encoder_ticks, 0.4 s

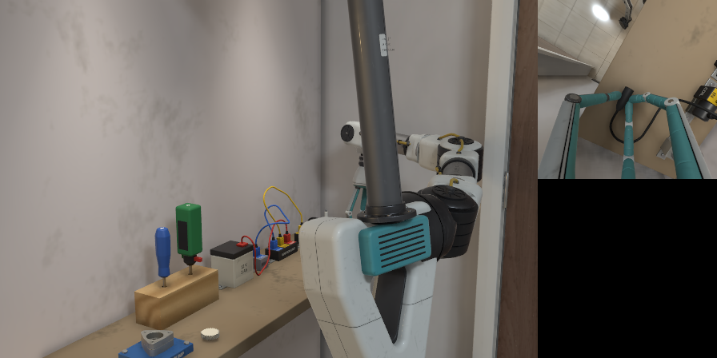R joints 111 64 -100 64 104 -97 -18, 603 -591 14, -6 17 -98, 95 31 0, 10, tips 0 -19 197, 5 6 196, -4 6 195. Torso joints 229. Base. Camera -611 755 590, 75 -62 -22, -64 -77 -2
3316,2775,910,2774,3228,948,1846,10,0,-19,197,5,6,196,-4,6,195,229,0,0,2048

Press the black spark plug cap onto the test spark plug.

3340,2769,922,2764,3223,913,1849,15,0,4,189,-13,-15,185,10,-14,186,229,0,0,2048
